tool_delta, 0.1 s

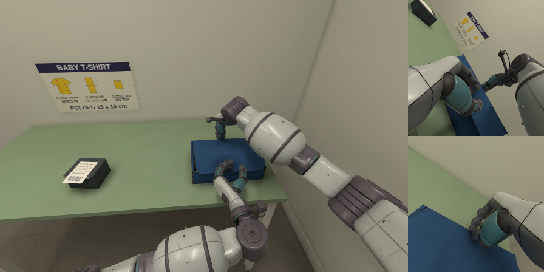R 83 507 724, -1 100 9, -8 -9 99, 0, tips 20 54 148, 33 63 154, 5 62 153. L 118 474 479, 43 0 90, 90 1 -43, 24, tips 21 -36 153, 30 -81 154, 6 -80 154. Base. Head -5 35. Camera 1382, 0 57 82, 100 0 0

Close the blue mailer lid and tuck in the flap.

R500499509500500500500t501504500i498495498m500498499 L496497506500500500501t500500500i500500500m499499500 B500500500
